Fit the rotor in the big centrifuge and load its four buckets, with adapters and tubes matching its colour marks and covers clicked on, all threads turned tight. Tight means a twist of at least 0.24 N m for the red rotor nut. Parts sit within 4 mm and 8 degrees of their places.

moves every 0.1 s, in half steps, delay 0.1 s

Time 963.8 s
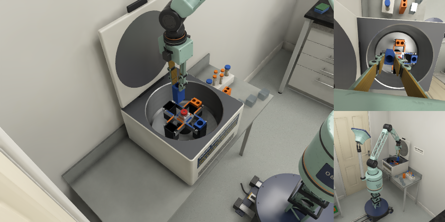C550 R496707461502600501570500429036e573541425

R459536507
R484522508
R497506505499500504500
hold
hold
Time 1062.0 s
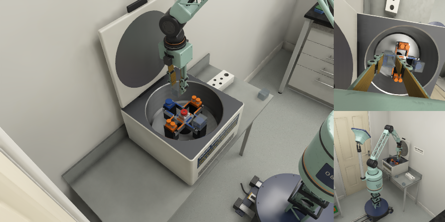C550 R494716464502600500574498433043e566548428

R462534489
R484524498
hold
hold
R500500500
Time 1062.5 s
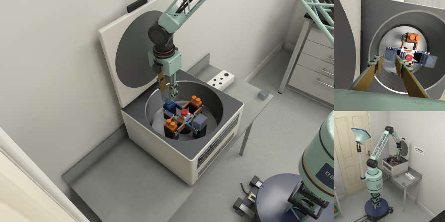C550 R487722461500600500574500433043e562552428

hold
R500506500
R500512500
R500520502
R500524500
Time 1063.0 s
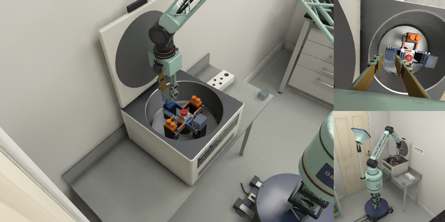C550 R487723461500600500574500433043e561553429

R500526500
R500526500
R500526500
R500528500
R500528500
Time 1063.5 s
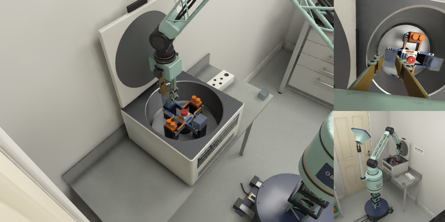C550 R487730462500600500574500433043e557557430

R500526500
R500514500
hold
hold
R500504500
